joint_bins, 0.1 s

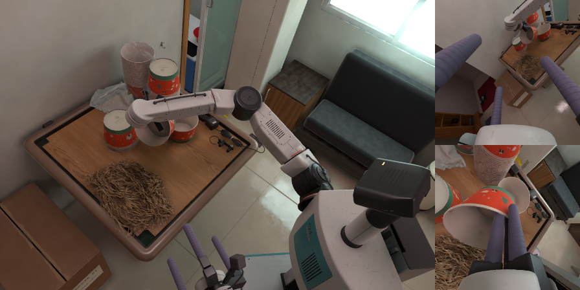R joints 117 55 60 72 5 149 -21, 608 -639 273, -28 -67 -69, -46 -54 71, 10. L joints 153 57 58 114 -3 -35 125, 533 34 566, 32 -91 -25, -90 -22 -38, 116. Torso joints 659. Camera 596 276 1278, -17 -58 -79, -99 10 14

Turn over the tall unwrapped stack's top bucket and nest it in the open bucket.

131 137 133 131 131 128 132 12 128 128 128 128 128 128 128 255 128
